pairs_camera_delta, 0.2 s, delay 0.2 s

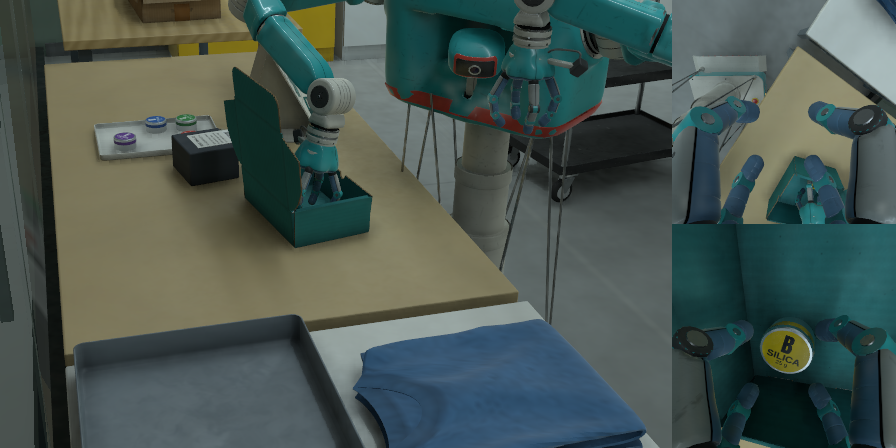R -57 -38 1800, -23 92 32, 93 30 -20, 67, tips 0 -40 123, 41 0 123, 0 40 123, -41 0 123. L 307 -172 1555, -3 90 44, 9 44 -89, 56, tips 0 35 123, 35 0 123, 0 -35 123, -35 0 123. Base. Camera 1629, 2 -89 -45

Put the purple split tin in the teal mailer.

R: position x=-11 y=-82 z=+4 rotation rx=+0.4 ry=+0.3 rz=-0.5 grip=+1 thumb thumb_x=+0 thumb_y=+0 thumb_z=+0 middle middle_x=+0 middle_y=+1 middle_z=+0 ring ring_x=+0 ring_y=+0 ring_z=+0 | L: position x=+0 y=+0 z=+0 rotation rx=+0.0 ry=+0.0 rz=+0.0 grip=-1 thumb thumb_x=+0 thumb_y=+1 thumb_z=+1 index index_x=+0 index_y=+0 index_z=+0 middle middle_x=+0 middle_y=-1 middle_z=+0 ring ring_x=+1 ring_y=+0 ring_z=+0 | base forward=+0 left=+0 turn_left=+0.0
